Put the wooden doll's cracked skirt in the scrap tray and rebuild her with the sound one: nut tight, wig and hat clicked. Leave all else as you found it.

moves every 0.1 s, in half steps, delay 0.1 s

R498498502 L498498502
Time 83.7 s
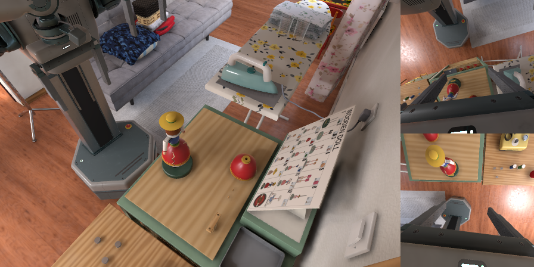C553 R422616373500600500434500425128e345550336 L457609454500600500566500575128e499558526

B504498505
B513494516
B525489532
B537485546
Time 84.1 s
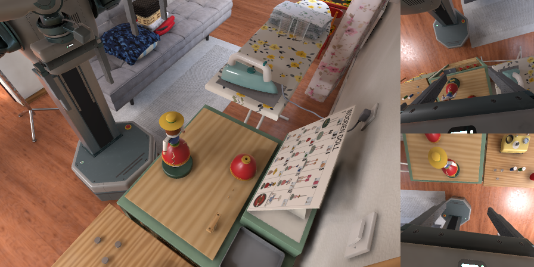C553 R424615373500600500436500423128e349550334 L458609455500600500564500577128e499558527

L504502492 B545482556
R502502496 B549481561
B548482560
B542484553
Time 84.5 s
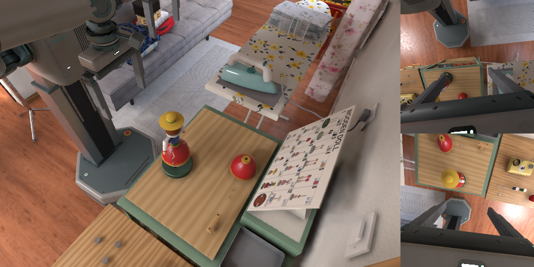C553 R450616368500600501448500415128e381550319 L471610453500600500552500586128e499558532

B533487542
B521491528
B509496513
hold
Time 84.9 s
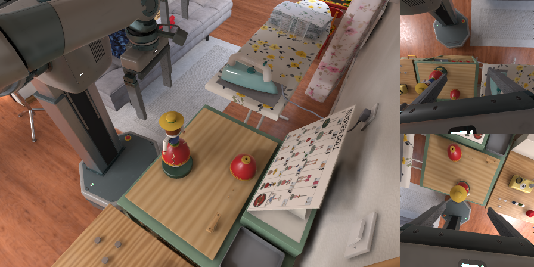C553 R472616368499600500460500408128e408550311 L482610456500600500540500592128e499557537

hold
hold
hold
hold
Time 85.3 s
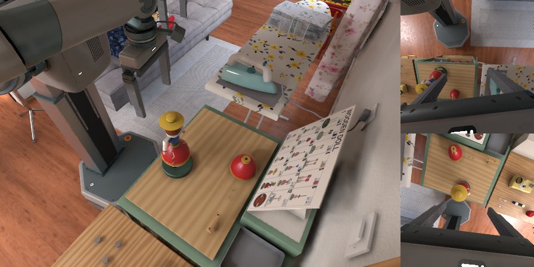C553 R471615369500600500460500408128e409550311 L480609457500600500540500592128e499558537

hold
hold
hold
hold
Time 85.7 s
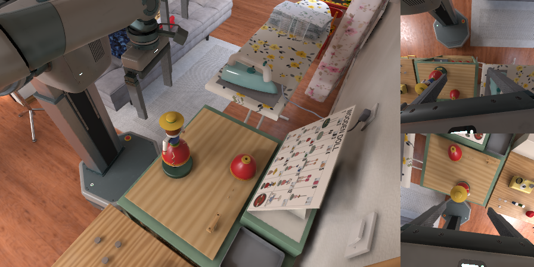C553 R471616369500600500460500408128e409550311 L481609456500600500540500592128e499558537

hold
hold
R498500502500522500500 L500504496498496502500
R498500502500546500494 L500508490498492508494
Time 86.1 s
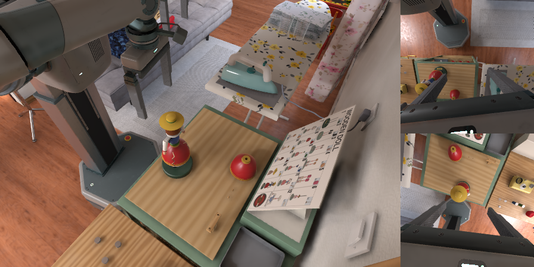C553 R471616369500600500460500409128e409550311 L481609456500600500540500592128e499558537

R500500504500578500500e497476514 L503520480495482516500
R502502506500600500488 L508530468493472524494
R504504508500614500500e493462526 L512542457491464530500
R504508510500618500490e495462528 L516548449490458537494
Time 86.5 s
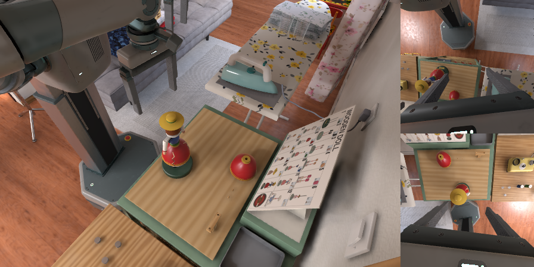C553 R472616369500600500432500427116e408547313 L482612453493600498533504594116e501560537

R507508512500620498500e497460532 L517552443488454539500
R509510514500620498488e502460536 L517552441488452541494
R509512516500622498500e504460540 L519552441488452541500
R511516518500622500488e508460544 L519552441488452541494
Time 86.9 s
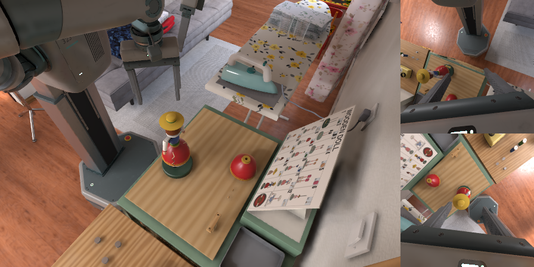C553 R473618371500600500400500492094e408541317 L485621444472595487504515599104e504569536

R513518517500622500500e512462547 L521552439486452541500
R513522519500622500488e514462551 L521552437486452539494
R513526517500622500500e517464553 L521550437488452539500
R513530517500622498492e520472547 L523548437488452541493
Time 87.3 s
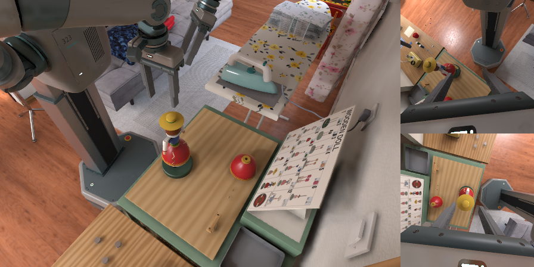C553 R476621374499600500417499555070e408534325 L489629434457586471475519595092e508579537

R511532516498622498500e525492529 L525548439488450541500
R509532514500622498497e527502519 L525548437488450541494
R506532510500620500500e526512509 L527548437488450541500
R504530508500620500500e522514503 L525550435488452541495
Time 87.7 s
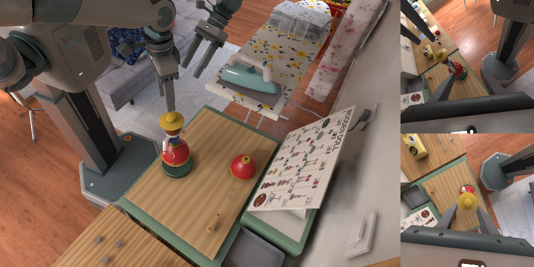C553 R478627377500600500469500595059e411531331 L493637424449573454447515583079e509589538

R500528506500622500500e522518497 L523554431486452539500
R500524504500622498497e518514497 L519562425488454539496
R498520502500622498500e516516493 L504572416490458533500
R498518500500622498500e514512497 L486582409491466526500
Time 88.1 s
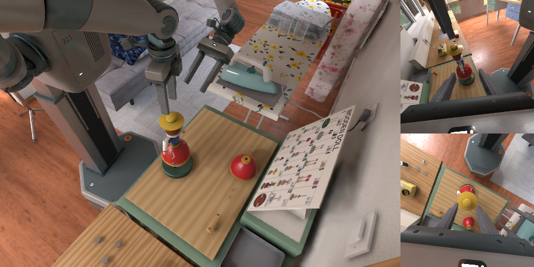C553 R479631378500600500534500594056e414532331 L497646413449558436425506566070e510600539

R498514500500622500500e512512497 L470584409493478518500
R498510500500618500500e512510499 L460580418
R498506500500600500500e510512496 L463560438498494504500
R498504500500576500500 L470542457
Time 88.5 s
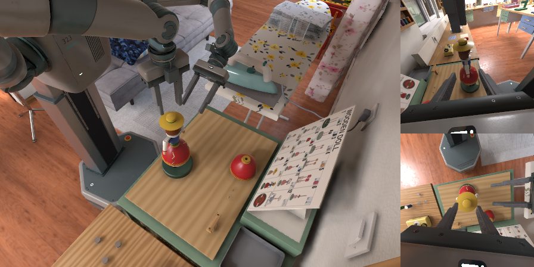C553 R479634378500600500584500554056e415533331 L493660400451550429417500556070e513610532

R496502500500546500500 L481522477
hold
L494502496
hold
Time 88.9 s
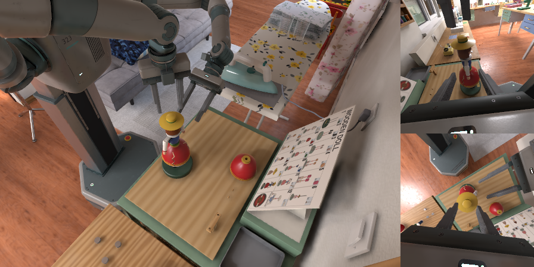C553 R479634378500600500595500530056e416534331 L490664396452550428417500555070e514613527

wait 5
R494498500 L496496500
hold
L496496500
hold
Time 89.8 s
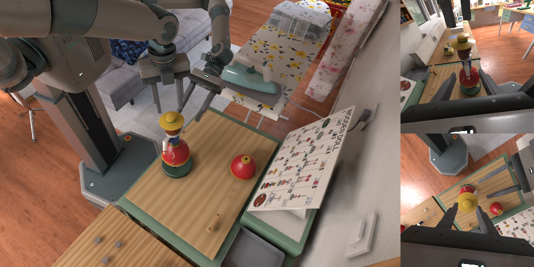C553 R479634378500600500596500529056e415533331 L490664395452550428417500555070e514612527

hold
R498502500 L492504490
R498508498500500500496 L483512481
R498520498 L470524461
R498530498 L459536444
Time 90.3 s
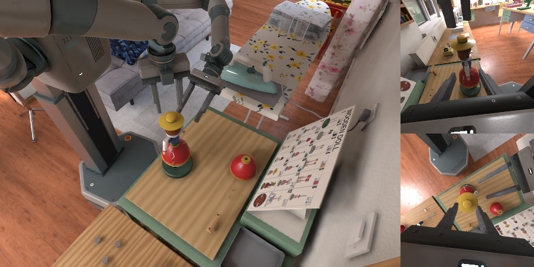C553 R478634378500600500596500529052e416534331 L490664394452550428417500555070e515613526

R498536498 L453544432
R496540498500500500495e523530485 L451546430500500500490
R496540498e523532483 L455542436
R498538498 L459538442500500500494
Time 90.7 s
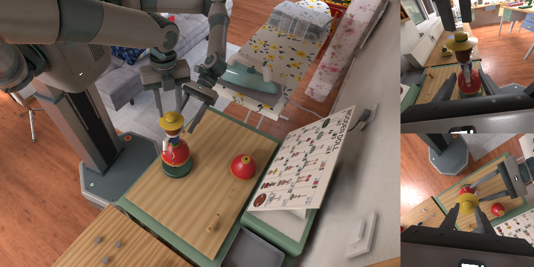C553 R478640378499600500596501529047e418536330 L483671385452550428417500556060e516616516

R498532500 L466532454
R498522500 L472524463
R496512502 L481514479
L490506490
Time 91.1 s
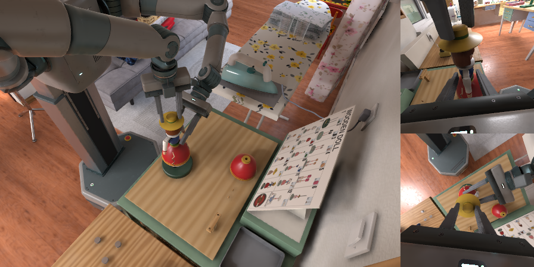C553 R478645377499600500596501529047e420539329 L478676377451550428417499556054e517618506

hold
R498500500
hold
R498500500500500498475 L498498500498500500475
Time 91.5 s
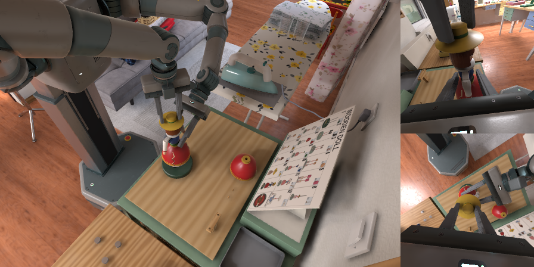C553 R478646377500600500596500529047e421539329 L477677375452550428417499556054e517619505

Le500500498
R496498500
R498496502500500500500
hold
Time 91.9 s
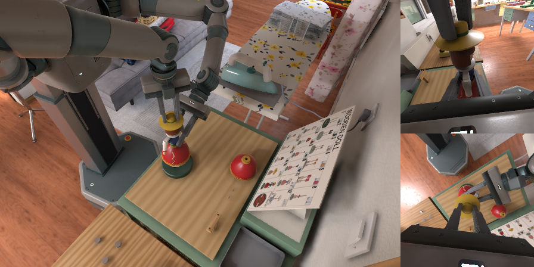C553 R478646377500600500596500529032e420539328 L477677375452550428417500556038e517618505

hold
R498498500
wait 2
R496492500 L498500500
R496486500 L498504500
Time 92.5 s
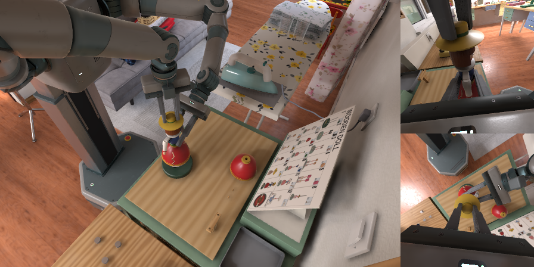C553 R479646377500600500596500529032e421539328 L477677375451550428417500556038e517618504

R496474500
R498464500
R498460500
R498460500
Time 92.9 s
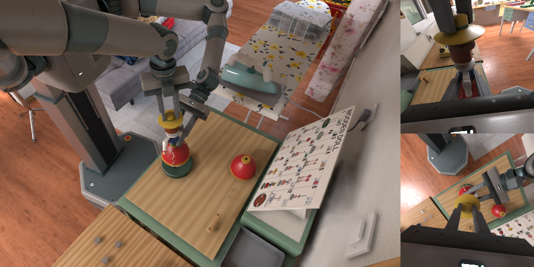C553 R478643377500600500596500530032e419538328 L477677375451549428417500556038e517618504

R498472500
hold
hold
hold
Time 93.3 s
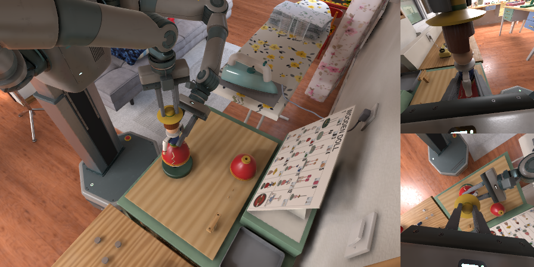C553 R478638377500600500596500529032e417537328 L477677375451549428417500556038e517618504

hold
hold
R498486500
R498470500
R494450492
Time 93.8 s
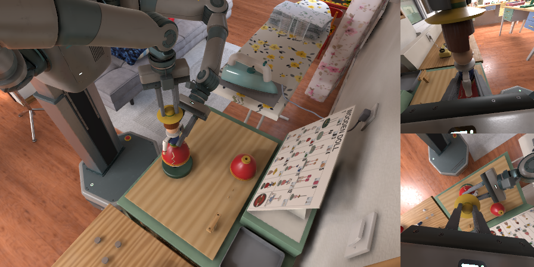C553 R478638377500600500596500530032e417537328 L477677375451549428417500556038e517618504

R489440480
R474448451
R458466424
R443484397e422538414
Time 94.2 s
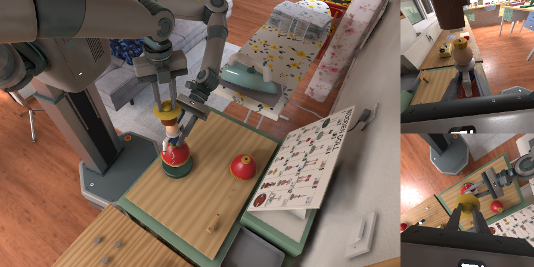C553 R476630373500600500596500530032e412534326 L477677375451549428417500556038e517618504

R434496377e409552402
R430510369e409576392
R430528371e411586396
R439560385e428594409
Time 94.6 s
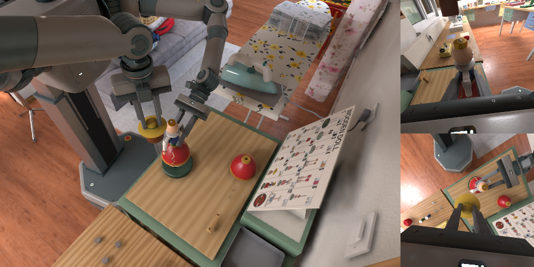C553 R467629354501600501596499530032e398541312 L477677375451549428417500556038e517618505

R450590406e448606418
R465620436e479602437
R478636463e504596452
R487648483e522600461 L498506502
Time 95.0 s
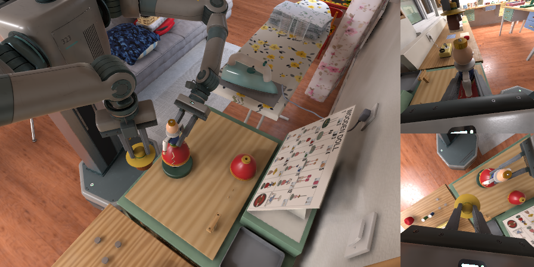C553 R459643340500600501596500530032e388557298 L477677375451549428417500556038e517619505

R494650494e533598468
R496652500e535594474
R498652502e537606478
R498652502e535604482
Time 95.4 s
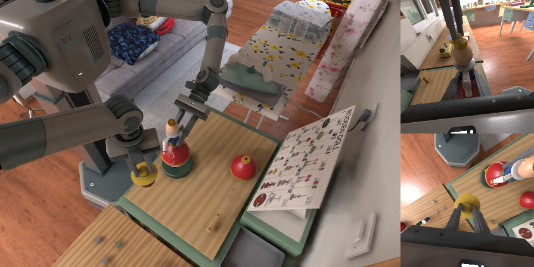C553 R458668338499600500596501529032e392572292 L477677375451549428417500556038e517619505

R498652502
R498648502
R498640504
R498616504e524586497
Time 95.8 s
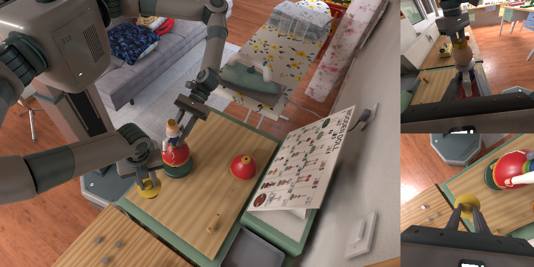C553 R458692338499600500596501529032e397587290 L477677375451549428417500556038e517619505

R498590502e514576497
R500560502
R500538500
R500518502
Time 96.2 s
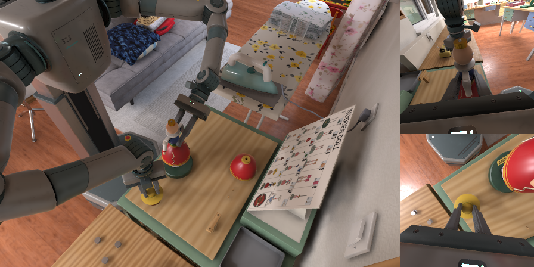C553 R458706338499600500596500530032e400599290 L477677375451549428417500556038e517619505

hold
hold
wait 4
R502498502
hold
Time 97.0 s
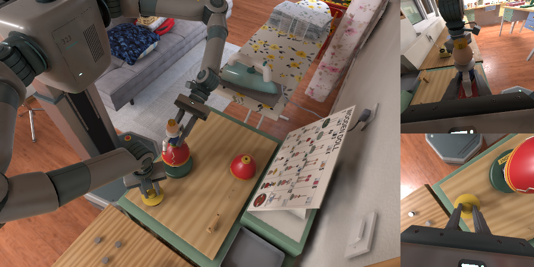C553 R458708338500600500596500529032e401601290 L477677375451549428417500556038e517619505

hold
hold
R498498500500500500513
hold
hold
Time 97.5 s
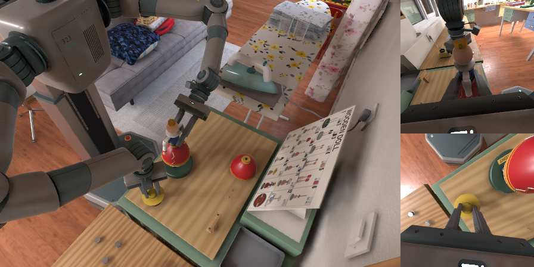C553 R459708338500600500596500530032e401601290 L477677375451549428417500556038e517619505

hold
R500496502
R500486502
R500470502
R498440502500506500500
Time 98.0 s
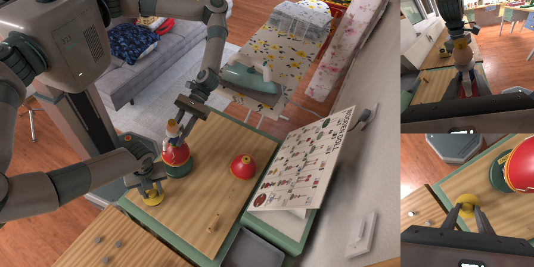C553 R459708338500600500596500529045e401601290 L477677375451549428417500556038e517619505

R498410502500514500500e482452497
R498382500500524500500e478438499
R500364500500530500500e472426499
R498354502500534500500
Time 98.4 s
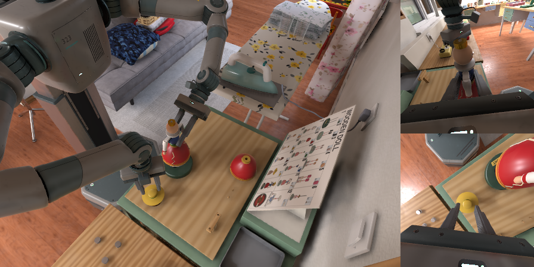C553 R459696338500600500597500524045e398595289 L477677375451549428417500556038e517619505

R498350504500536500497
R502348510500536502500
R507352520500536502500e497424518
R518358537500536502500
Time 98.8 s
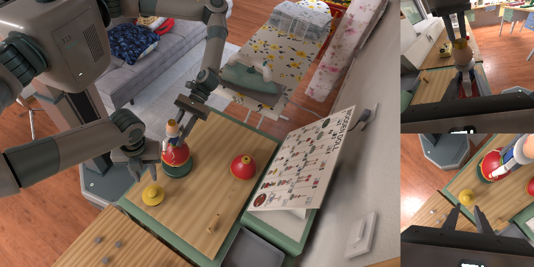C553 R459673339501600500600499505042e392583289 L477677375451549428417500556038e517619505

R527368559500536502500
R540388582500536502500
R551410602500536502500
R558438617500536500500e604434573
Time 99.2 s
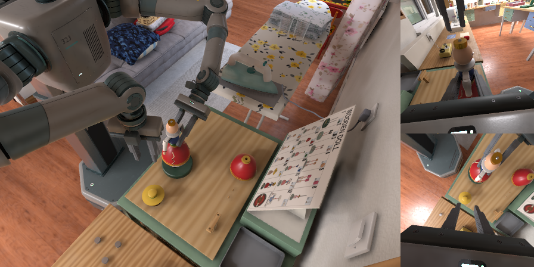C553 R462654344501600500599499487042e396571294 L477677375451549428417500556038e517619505

R562460625500534500500
R562478625500530500500
R557492615500522500500
R544498592
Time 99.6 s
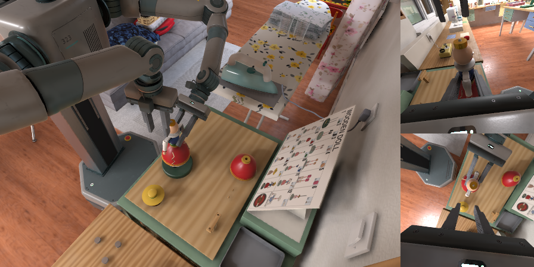C553 R472643364500600500594500467042e413561306 L477677375451549428417500556038e517619505

R531502565 L498506500502500498500
R516500535
hold
R500498506
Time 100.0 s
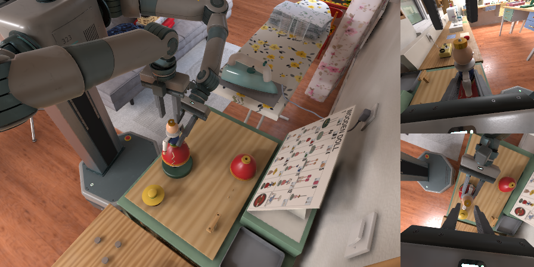C553 R478643377500600499592500461042e423559315 L477677375451549428417500556038e517618505

hold
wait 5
R498500498
hold
hold
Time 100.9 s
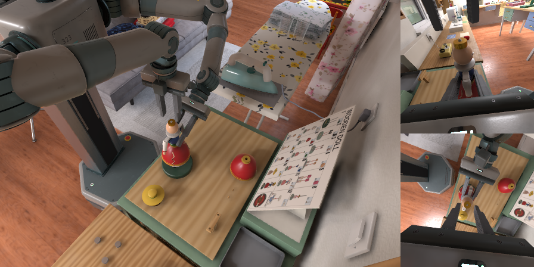C553 R479643378500600500592500461042e424559315 L477677375451549428417500556038e517619505

R498506500
R498514500500500500496
R498528500
R498538500500500500495
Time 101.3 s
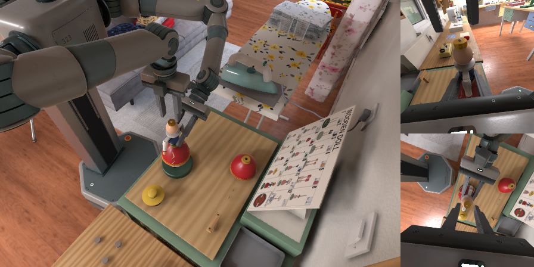C553 R479644377500600500592500461042e424559315 L477677375452549428417500556038e517619505

R498540500
R496534498
R498520498
hold
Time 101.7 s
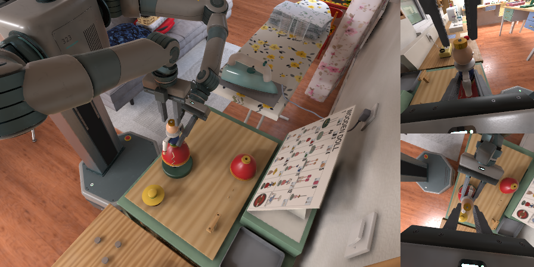C553 R479650377500600500592500462037e425562314 L477677375451549428417500556038e517618505

R498502500
hold
R498500500500500500477
hold
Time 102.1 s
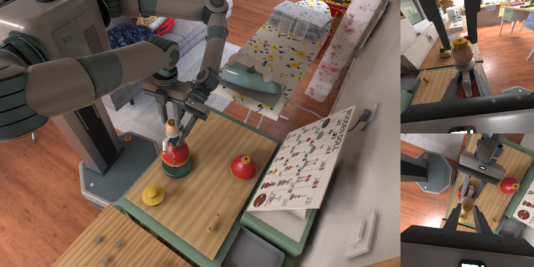C553 R478652377500600500592500461037e426563314 L477677375452549428417500556038e517618505

hold
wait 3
R498498500500454500500
R498498500500406500500e504522492
R498498500500366500500
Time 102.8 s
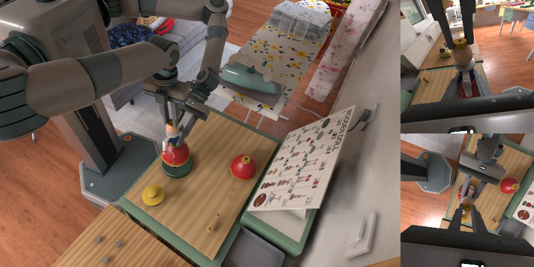C553 R479652377500600500594500465024e426563314 L477677375452549428417500556038e517618505

R498498500500352500500
R496498502500346500500
R496498502500344500500e507536488
R496498500500344500500
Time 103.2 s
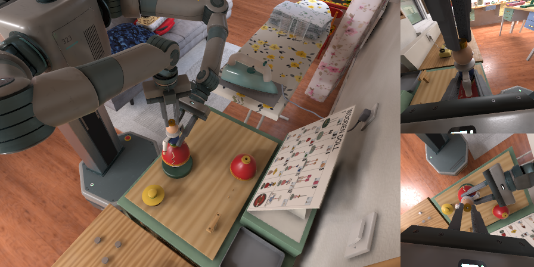C553 R479652377500600500596500528024e426568312 L477677375452549428417500556038e517618505

R496498500500344502500
R496498500500344502500
R494498500500344502500e506534492
R494498498500344502500
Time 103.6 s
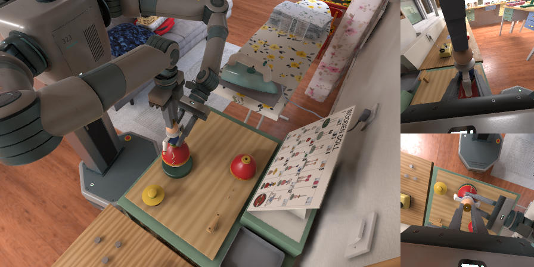C553 R479652377501600500532500595024e427574310 L477677375452549428417500556038e517618504

R494498498500344502500 L498506502
R494498498500344502500e506530494
R494498498500344502500
R496498496498344502500
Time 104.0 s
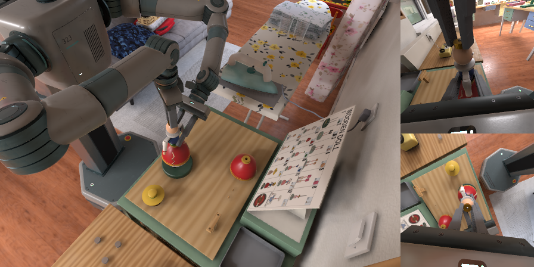C553 R479651378500600500459500591024e428579309 L477677375452549428417500556038e517618504

R496498496498344500500e506530496
R496498496498344500500
R496498496498344500500e504526496
R496498496498344500500
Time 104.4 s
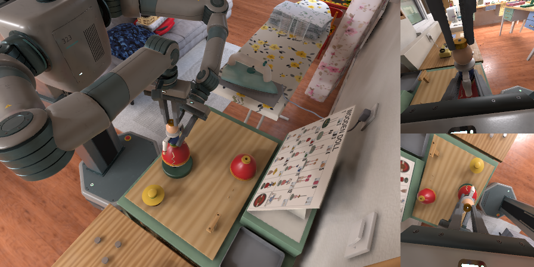C553 R479651378500600500402500519024e429583309 L477677375452549428417500556038e517618504

R498498496498344500500e506522500
R498498496498344500500
R498498496498344500500
R500498496498344500500e506522500
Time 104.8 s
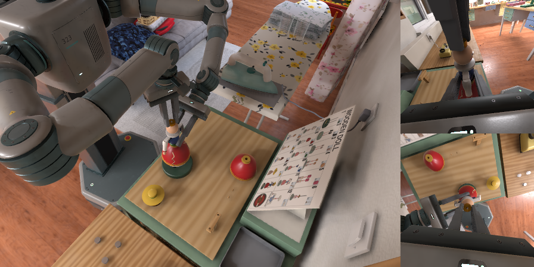C553 R478651378500600500421500439024e429587308 L477677375452549428417500556038e517618505

R500498496498344500500
R500498496498346500500
R500498498500364500500
R500498498500386500510e504512502
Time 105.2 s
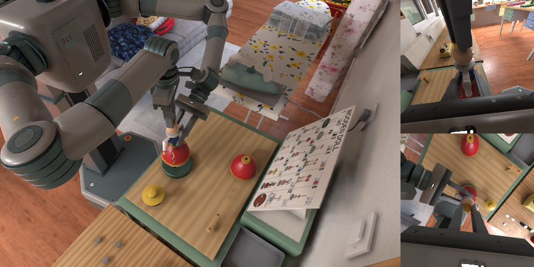C553 R478651377500600500484500401024e430591308 L477677375452549428417500556038e517618505

R500498498500424498500
R500498498500458498500
hold
R498498500498498500500
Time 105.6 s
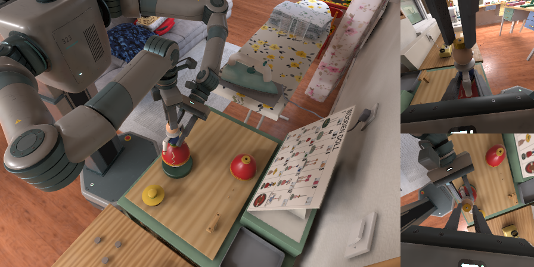C553 R478651377500600500541500409034e430592308 L477677375452549428417500556038e517618505

R498500502498536500500e500484502
R498500502500584500500
R498498502500624500500e496472502
R498498500500646500500
